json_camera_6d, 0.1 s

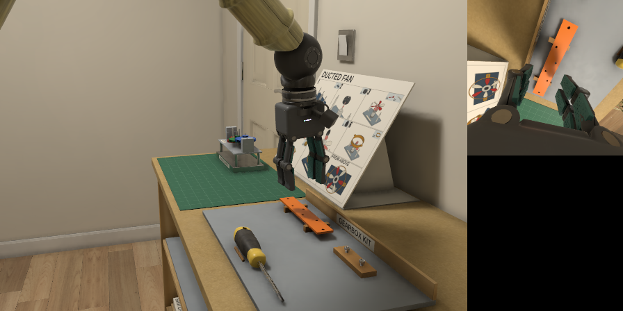R 133 39 896, 7 95 30, -93 18 -33, 55. Base. Camera 360, -1 -97 -25
{"arm": {"position": [0.133, 0.039, 0.896], "rotation": [0.368, 0.258, -0.893, -0.927, 0.177, -0.331], "gripper": 0.055}, "base": [0.000, 0.000, 0.000]}

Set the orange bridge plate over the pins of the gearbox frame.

{"arm": {"position": [0.137, 0.059, 0.883], "rotation": [0.301, 0.245, -0.921, -0.953, 0.091, -0.288], "gripper": 0.055}, "base": [0.000, 0.000, 0.000]}
